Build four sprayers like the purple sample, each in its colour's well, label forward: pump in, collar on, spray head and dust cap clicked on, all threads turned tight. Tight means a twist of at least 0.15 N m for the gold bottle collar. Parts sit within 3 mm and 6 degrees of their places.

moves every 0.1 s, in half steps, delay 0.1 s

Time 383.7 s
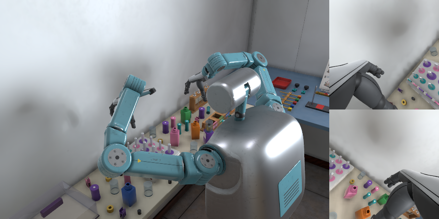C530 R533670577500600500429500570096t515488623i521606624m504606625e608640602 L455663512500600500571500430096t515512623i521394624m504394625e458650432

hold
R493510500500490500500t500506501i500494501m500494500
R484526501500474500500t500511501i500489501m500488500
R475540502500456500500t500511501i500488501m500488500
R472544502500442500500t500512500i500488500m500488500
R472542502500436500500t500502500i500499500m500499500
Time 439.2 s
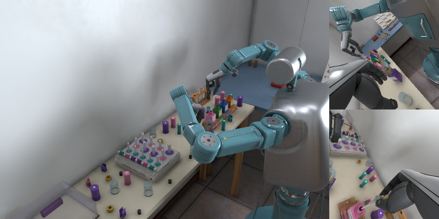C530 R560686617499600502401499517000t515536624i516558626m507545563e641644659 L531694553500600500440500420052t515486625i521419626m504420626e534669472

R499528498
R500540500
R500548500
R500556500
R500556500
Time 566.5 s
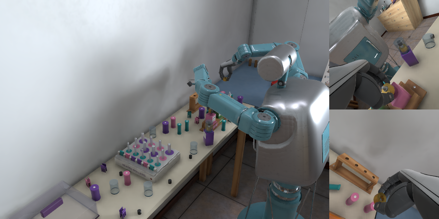C530 R590696684500600500432500573019t516529624i524563625m506562625e679652679 L560713616501600500437500578019t515471624i524437625m506438625e548665569

hold
Rt501523493 L501502502
Lt501480494i499511497m500509497
Lt500492498i499504499m500504499
L500502500500498500500t500501500i500499500m500499500
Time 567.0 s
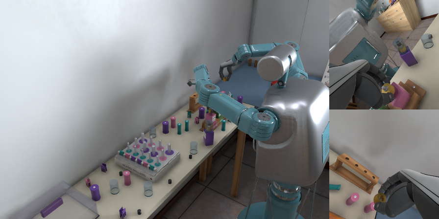C530 R590696684500600500432500573019t515529624i524563625m506563625e679652679 L560713616500600500438500578019t515471624i524437625m506437625e548665569

L498502501500492500500t500501500i499499500e498494497
L498502501500486500500t500501500i500498500m500498500
L500502500500466500500t500502500i500498500m500498500
L500502500500444500500t500505500i500495500m500494500
L498500501500418500500t500507500i500492500m500493500e444498444
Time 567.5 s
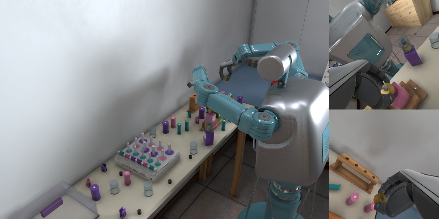C530 R590696684500600500432500573019t515529624i524563625m506563625e679652679 L560713616500600500424500565025t515474624i524434625m506435625e546665567

L500498500500398500500t500504500i500494500
L499498498500388500500i500497500m501497500e428488406
L499498498502386499500
L500498500502384499500e449472397
L500498500502386499500
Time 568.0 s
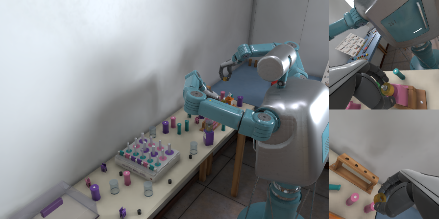C530 R590696684500600500432500573019t515529624i524563625m506563625e679652679 L559713616499600499403499477036t515479624i524428625m506428625e530663547

L502498499502392499500e483438420
L502500499502400499500
L502498499502412499500e525400469
L500498500502426499500
L501498502502436499500e570382516
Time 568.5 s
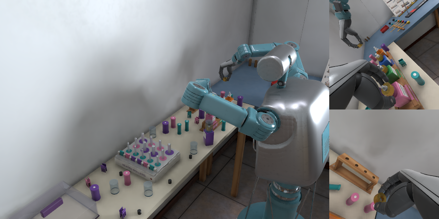C530 R590696684500600500432500573019t515529624i524563625m506563625e679652679 L560713616499600500458499409036t515479624i524428625m507428625e528645530

L504500502502440499500
L501500502500450500500
L498498501499464498500
L497498502502472499500e590448539
L499500498500476500500e563468526
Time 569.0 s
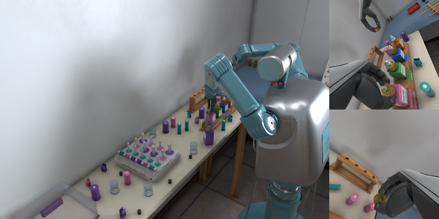C530 R590696684500600500432500573019t515529624i524563625m506563625e679652679 L560713617500600500501500400036t515479624i524428625m507428625e552618538

L505502497499476498500
L500502500499476498500e464518485
L496500501500476500500
L500498500500478500500
L503498501500478500500
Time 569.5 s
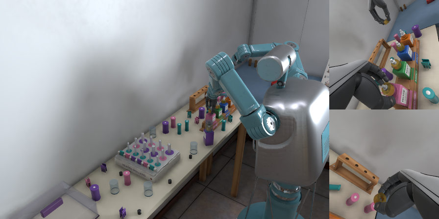C530 R590696684500600500432500573019t515529624i524563625m506563625e679652679 L560713616500600500522500402036t515479624i524428625m507428625e554617540

L500500500500476500500e491508504
L501502502500450500500e479522512
Rt500523492i499489497m500488494 L501502502500414500500e475538531
L500500500500392500500e479554552
L498498501500386500500e491560566
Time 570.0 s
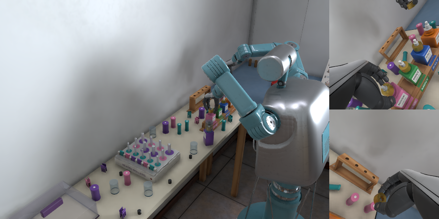C530 R590696684500600500432500573019t515529624i524563625m506563625e679652679 L560713616501600500566500425036t515479624i524428625m507428625e550621543

L499500498500386500500e508558574
L500502500498386501500e505576576
L500500500498386501500e497596572
Rt503522492 L500502500498388501500e497612564
L499502498498420501500e501584545
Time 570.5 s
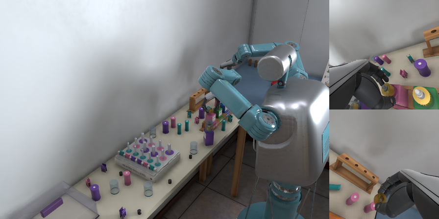C530 R590696684500600500432500573019t513529624i525562625m507563625e679652679 L560713617501600501598499519036t515479624i524428625m507428625e549640561

L501502497498464501500
hold
hold
L498502501500500500500
Rt504523493
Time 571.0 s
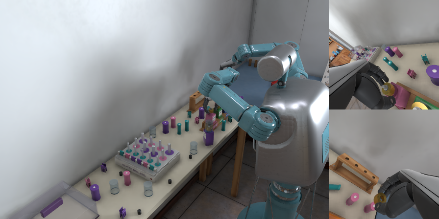C530 R590696684500600500432500573019t514529624i525562625m507563625e679652679 L560713616500600500590500544036t515479624i524428625m507428625e549651566

Lt500496500i500504500m500504500
L498500501t500495500i500505500m500505500e498506501
L498500501500502500500i500505500e493516500
L498500501500506500500t500497500i500505500m500505500e492514498
L500500500500516500500t500497500i500505500m500505500e489510495
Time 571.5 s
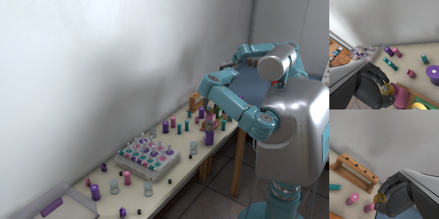C530 R590696684500600500432500573019t515529624i525563625m507563625e679652679 L560713616500600500590500543027t515475624i524433625m507433625e548652566

L500500500500538500500i500505500m500505500
L500500500500564500500t500502500i500505500m499500500e476476468
L500500500500590500500t500494499i499503499m500503499
L502500499500608500500t501483496i499507498m500507497
L499502498500614500500t502473491i498510496m500512495
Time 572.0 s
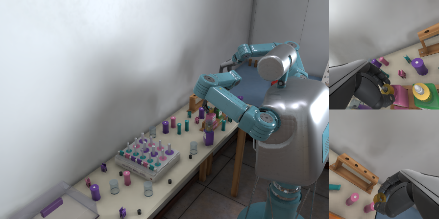C530 R590696684500600500432500573019t515529624i525563625m507563625e679652679 L560713617500600500599500490022t516474624i524438625m506436625e543650560

L499500498500614500500i498511496m499512495
L499500498499614498500t501474491i498513495m499514494
L500500500499612498500t501475491e449522409
L500500500502608499500
L500500500502602499500
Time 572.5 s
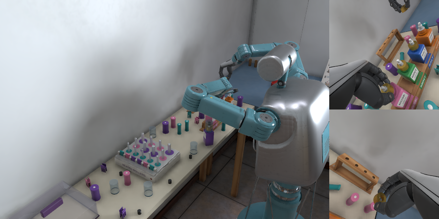C530 R590696684500600500432500573019t515529624i525563625m507563625e679652679 L560713616500600499542499409019t516471624i524438625m506437625e528653538

L497500499501594497500
L497500502499588498500
L497500502500586500500
L499500503500586500500e494564513
L500500500500588500500e500582529
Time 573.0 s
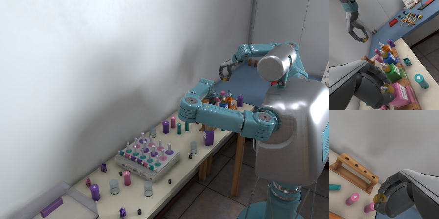C530 R590696684500600500432500573019t515529624i525563625m507563625e679652679 L559713616500600500461500408019t516471624i524438625m506437625e523661528

L500502500500596500500
L498502501500608500500
L500502500500614500500
L500500500500616500500e548496598
L500500500501616502500
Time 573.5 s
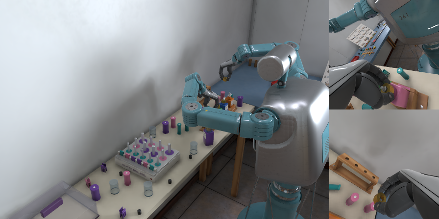C530 R590696684500600500432500573019t515529624i525563625m507563625e679652679 L559714616501600500403501477019t516471624i524438625m506437625e527675543

Rt503523492i497489496m499489495 L501500502501616502500e570476598
L503502501499612503500e575458587
L500500500501606504500e573452574
L498500501501586504500e561458553
L497500499499548503500
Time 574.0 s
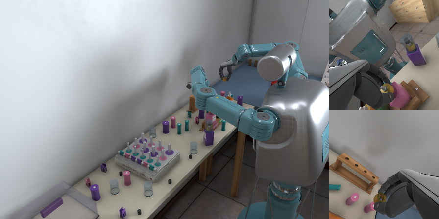C530 R590696684500600500432500573019t516529624i524563625m506563625e679652679 L560714616501600500428501569019t516471624i524438625m506437625e544668566

Lt500475491i498512496
hold
L498500501
hold
hold
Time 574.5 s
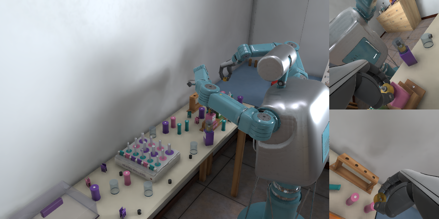C530 R590696684500600500432500573019t516529624i523563625m506563625e679652679 L560714616500600500437500578019t515471624i524438625m506437625e548665569

L500500500t500483495i498508498m500509497
L500500500500498500500t500496499i500502499m500502499
Rt501523492m500489496 L501500502500494500500t500501500i500499500m500499500
L500500500500486500500t500501500i500499500m500499500
L500500500501464502500t500501500i500498500m500498500
L499500498501440502500t500502500i500497500m500498500e458496465
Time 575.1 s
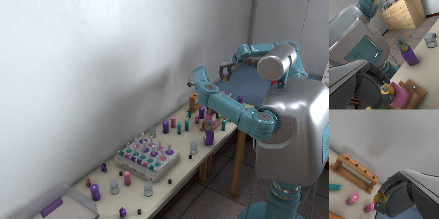C530 R590696684500600500432500573019t516529624i523563625m506563625e679652679 L560714617500600500431500572023t515474624i524436625m506434626e548665569

L499500498500416500500t500506500i500492500m500493500
L500500500500396500500i500492500e430494419
L500500500502388499500t500504500i500495500m500496500
L499498498502386499500e437482398
L499498498502384499500
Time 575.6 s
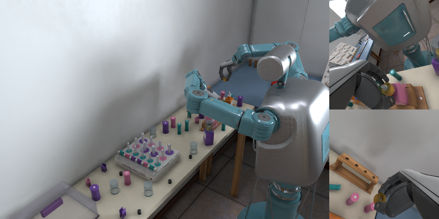C530 R590696684500600500432500573019t515529624i523563625m506563625e679652679 L560714617499600500400499496036t515479624i524428625m506428626e533664552

L500498500502386499500e467454407
L500500500502394499500
L500498500502400499500e506412448
L502498499503412498500
L503498501502428499500e545394496
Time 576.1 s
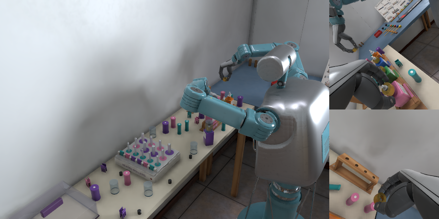C530 R590696684500600500432500573019t515529624i523563625m506563625e679652679 L559714616499600499448499415036t515479624i524428625m506428626e527650531

L504500502502438499500e574382521
L501500502502440499500
L500500500501450497500e625386551
L499498498499462498500e606424545
L499498498500468500500e559466523
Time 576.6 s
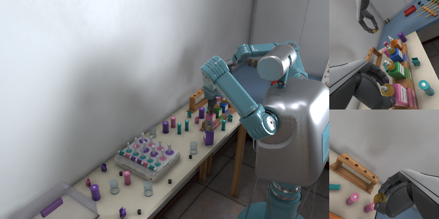C530 R590696684500600500432500573019t515529624i523563625m506563625e679652679 L560714616500600500497500400036t515479624i524428625m506428626e548620537

L500502500500470500500
L499500503500470500500
L498498501500472500500
L501498502500472500500
L501500502502470499500e489510502
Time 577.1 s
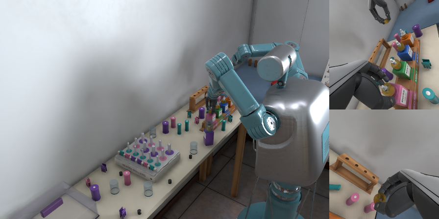C530 R590696684500600500432500573019t515529624i523563625m506563625e679652679 L560714616500600500523500403036t515479624i524428625m506428626e553617540

L501502502500446500500e479524512
Rt500522492 L500500500500414500500e475540531
L500500500500392500500e479554552
L500500500500386500500e489562567
L500500500500386500500e515554577
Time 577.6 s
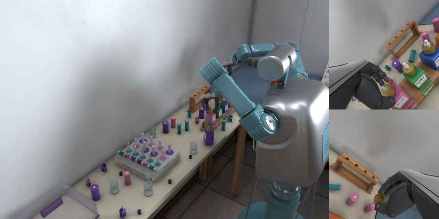C530 R590696684500600500432500573019t514529624i523563625m506563625e679652679 L560714617501600500580500440036t515479624i524428625m506428626e548625546

L500500500499386503500e515566577
L500500500498386501500e504588572
Re500500500 L499502498500388500500e496608563
L499502498498420501500e498582540
Rt503523492 L499502498498464501500
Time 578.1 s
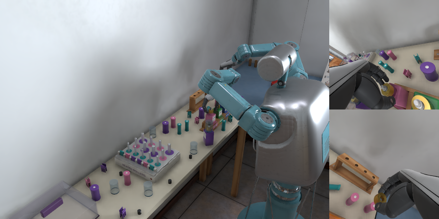C530 R590696684500600500432500573019t514529624i523563625m506563625e679652679 L560713617501600501593499536036t515479624i524428625m506428626e549646564

hold
hold
hold
hold
Lt500496500i500504500m500504500
Lt500495500i500505500m500506500e498506501
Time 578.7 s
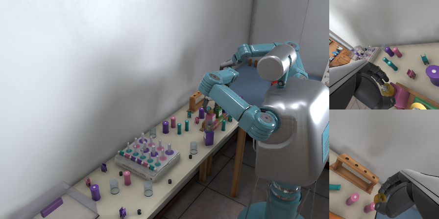C530 R590696684500600500432500573019t514529624i523563625m506563625e679652679 L560714617500600500590500544036t515479624i524428625m506428626e549650566

Le493516500
L500502500500506500500t500496500i500505500m500506500
L500502500500516500500t500497500i500505500m500506499e489510495
L500500500500538500500t500497500
L499500498500564500500t500501500i499505500m500500499
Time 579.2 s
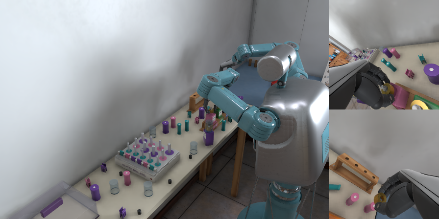C530 R590696684500600500432500573019t514529624i523563625m506563625e679652679 L560714617500600500593500536023t515474624i524436625m506436626e548653566

L500500500500590500500t500498500i499501500m500501500e465468451
L500500500500606500500t501487497i499505498m500505498
L501500497500614500500t502476493i499509497m500511496
L501500497499614498500t502473490i498512495m500513494
L500500500499614498500t502475491
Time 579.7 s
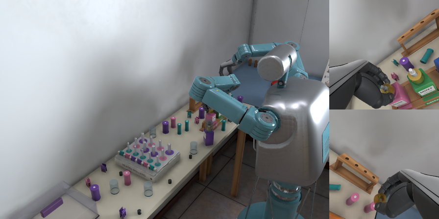C530 R590696684500600500432500573019t514529624i523563625m506563625e679652679 L560714616500600500587500450019t516472624i524437625m506437625e537649552

L500500500500612500500t501475491i498514495m499515494
L499500498500608500500
L499500498500602500500i498513496e472524437
Rt504523493m499488495 L498500501501594497500
L498500501501586497500
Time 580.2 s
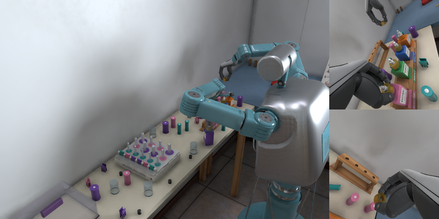C530 R590696684500600500432500573019t514529624i523563625m506563625e679652679 L560714616499600500507500400019t516471624i525438625m506437625e525655531

L498500501500582500500
L498500501500584500500
L498502501500586500500
L500502500500592500500
L500502500498602501500
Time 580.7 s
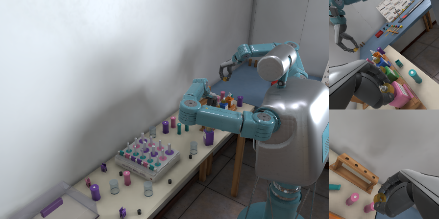C530 R590696684500600500432500573019t516529624i523563625m505562625e679652679 L559714616500600500436500424019t516472624i524438625m506437625e523665530

Rt501523492m500490495 L500500500498612501500
L501500502500616500500
L500500500501616502500e556500599
L500502500501616502500
L500500500499614503500e574476590
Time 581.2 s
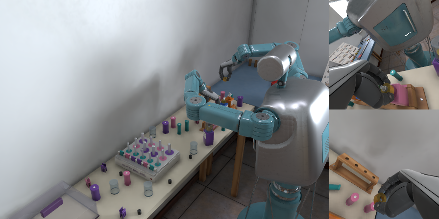C530 R590696684500600500432500573019t516529624i523563625m505562625e679652679 L560714616500600500401500515019t516472624i524438625m506437625e532673552

L500500500499608503500e574468578
L498498501499592503500e566458560
L498500501499556503500
hold
L497500499
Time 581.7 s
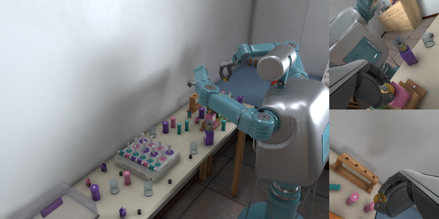C530 R590696684500600500432500573019t516529624i523563625m505562625e679652679 L560714617501600500438501578019t516472624i524438625m506437625e548666569

hold
hold
Lt501475491i498512496m499513494
Rt500523492i499489497 Lt500488497i499506499m500506498
L498500501501498502500t500501500i500499500m501500500
L500500500501492502500m500499500
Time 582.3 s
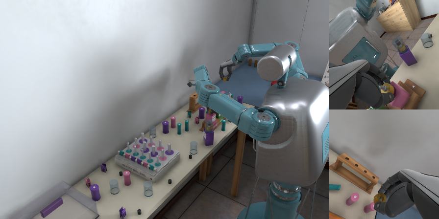C530 R590696684500600500432500573019t515529624i524563625m505562625e679652679 L560714616500600500438500578019t515472624i525438625m506437625e548666569

L500500500500484500500t500501500i500498500m500499500
L500500500500464500500t500501500i500498500m500498500e479496483
L500500500500442500500t500503500i500497500m500497500
L499500498500416500500t500506500i499492500m500491500
L499500498502396499500t500505500m500493500e428496416
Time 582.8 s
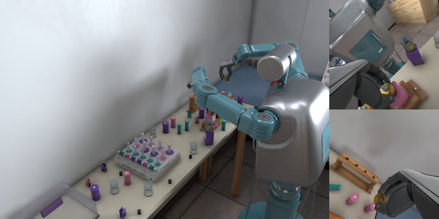C530 R590696684500600500432500573019t514529624i524563625m505563625e679652679 L560714617499600500420499559025t515475624i525435625m506434626e544665565

L497500499502388499500t500502500
L499498498502386499500e438482399
L502500499502384499500
L500500500502386499500e466456409
L500500500502394499500
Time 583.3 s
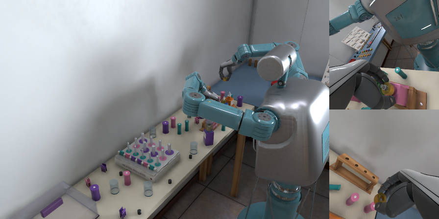C530 R590696684500600500432500573019t514529624i524563625m505563625e679652679 L559714616498600499407498464036t515479624i524428625m506427626e527662541

L500498500502400499500e508406451
Rt503522492i498489496 L502498499503414498500
L502498499502430499500e543398496
L503500501502440499500
L502500503502444499500e591386536
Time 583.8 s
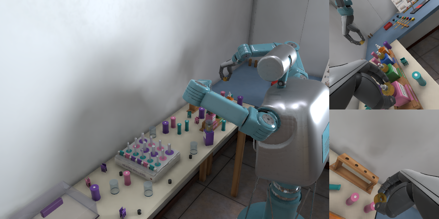C530 R590696684500600500432500573019t514529624i524563625m505563625e679652679 L560714616499600500464500407036t515479624i524428625m506427626e531640530

L501498502502448499500
L499498498499454498500e603420542
L501500497499458498500e544472519
L499502498499458498500
L499498503502460499500e480516499
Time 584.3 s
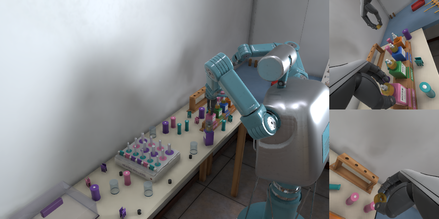C530 R590696684500600500432500573019t514529624i524563625m505563625e679652679 L560714616499600499507499400036t515479624i524428625m506427626e552618539

L499498503502460499500e477520501
L499500503500438500500e476530514
L500500500500408500500e475546535
L500500500500392500500e480562557
L500500500501386502500e499558570
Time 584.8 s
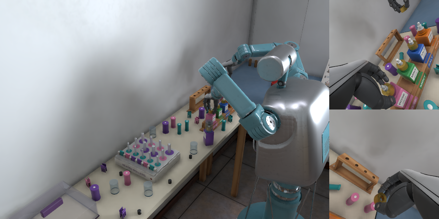C530 R590696684500600500432500573019t514529624i524563625m505563625e679652679 L560714616500600500558500418036t515479624i524428625m506427626e546625542

L500502500498384501500
L501500502498386501500e526558579
L501500502500386500500e505588569
L499502498500386500500e498610562
L499502498498418501500e502584542
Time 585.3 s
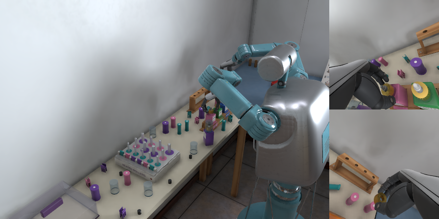C530 R590696684500600500432500573019t514529624i524563625m505563625e679652679 L560714617500600501600500509036t515479624i524428625m506427626e548641561

L501502497498464501500
hold
Rt504523492i498488496m500489496
hold
hold
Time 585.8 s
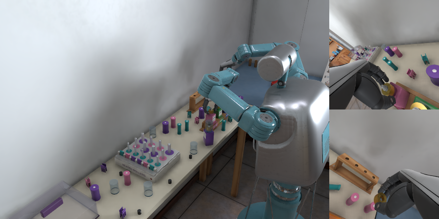C530 R590696684500600500432500573019t515529624i524563625m505563625e679652679 L560714616500600500590500544036t515479624i524428625m506427626e548652566

Lt500495500i500504500m500505500
Lt500494500i500505500m500506500
L501500502500502500500t500494500i500505500m500506500
L501500502500506500500t500495500i500505500m500506500
L500500500500516500500t500495500i500505500m500506500e492504496
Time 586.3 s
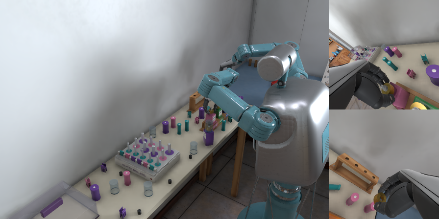C530 R590696684500600500432500573019t516529624i525563625m506563625e679652679 L560714616500600500590500544026t515474624i524432625m506433626e548652566

L499500498500538500500t500501500i500505500m500501499e475516483
L499500498500564500500t500497499i500501500m500503499
L500500500500590500500t501486496i499505498m500507497
L500500500500606500500t502476492i498509497m499511496
L500500500500612500500t502472489i498513495m499513494e444488422
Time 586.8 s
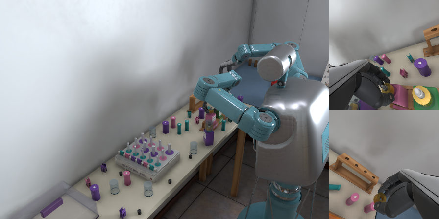C530 R590696684500600500432500573019t516529624i525563625m506563625e679652679 L560714616500600500600500500021t516472624i524436626m506436626e542653560

L499500498499614498500t501474490
L499500498499616498500m500514494e445508407
L500500500500614500500i498513496
L500500500500608500500
L500500500499600498500e472524437
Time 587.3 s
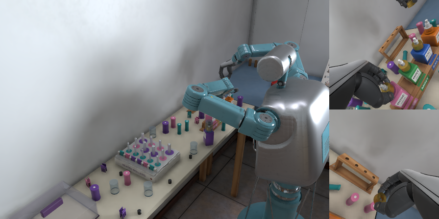C530 R590696684500600500432500573019t516529624i525563625m506563625e679652679 L560714616500600500550500413018t516470624i524436625m506436625e528653538

L498500501499594498500
L498500501502588499500
Rt502523493i497488496 L498500501502586499500
L498500501500586500500e494560509
L498500501500586500500e500582529
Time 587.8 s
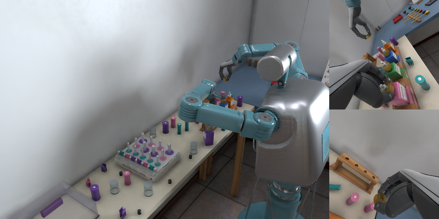C530 R590696684500600500432500573019t516529624i524563625m506563625e679652679 L560714616500600500468500405018t516470624i524436625m506436625e523661528

L500502500498592501500
L500502500498604501500
L500502500500614500500
L500502500500616500500e547500596
L500502500501616502500
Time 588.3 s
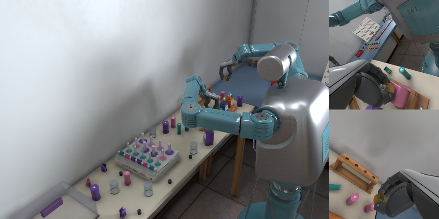C530 R590696684500600500432500573019t516529625i524563625m506562625e679652679 L560714616500600500406500465018t516470624i524436625m506436625e527675542

L500500500501616502500t500475491e568478599
Rt501523492m500490496 L500500500499614503500e575460592
L500500500499610503500e576452579
L498500501499590503500e565460558
L498498501501550504500
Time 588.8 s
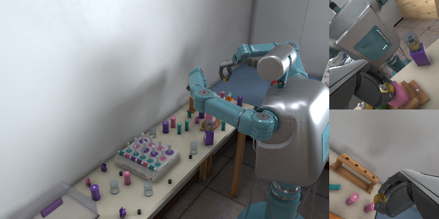C530 R590696684500600500432500573019t515529624i524563625m506563625e679652679 L560715616502600500422501563018t516470624i524436625m506436625e544669566

L497498499501516504500
Lt499480493i498510497m500511496
Lt499482494i498509497m500509496
hold
Lm500510496
